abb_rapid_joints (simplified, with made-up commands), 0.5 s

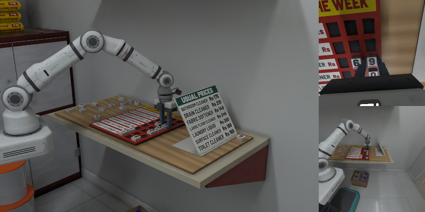R joints 18 51 76 0 53 -34, 682 -205 905, 1 -1 -100, 28 -96 1, 33. Torso joints 527. Base. Camera -110 -1522 1501, 47 82 -31, 86 -50 -1
MoveAbsJ [18.2,50.9,76.0,-0.3,52.6,-34.0], v10, fine, tool0;
g_MoveTo 32.9;
Set_torso [526.5];
Set_base [0.0,0.0,0.0];

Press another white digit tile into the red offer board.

MoveAbsJ [17.9,49.0,75.8,-0.5,54.8,-33.7], v50, fine, tool0;
g_MoveTo 46.8;
Set_base [-0.1,0.0,0.0];
